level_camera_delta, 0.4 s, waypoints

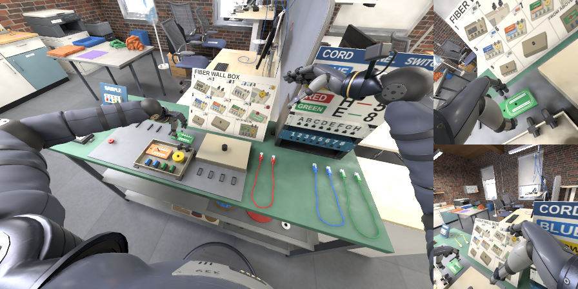R 225 229 422, -70 66 27, 9 -30 95, 96, tips 15 -12 123, 21 106 124, 4 106 125, -13 107 122, -28 104 102. L -180 491 510, 0 100 0, -31 0 -95, 61, tips 15 -9 124, 24 -85 126, 7 -84 125, -10 -40 65, -22 -40 59. Base. Camera 562, 0 76 65, 100 0 0

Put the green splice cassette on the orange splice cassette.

R500500500 L507510507501500500501t500501500i500499500m500500500r500500500l501500500 B500500500
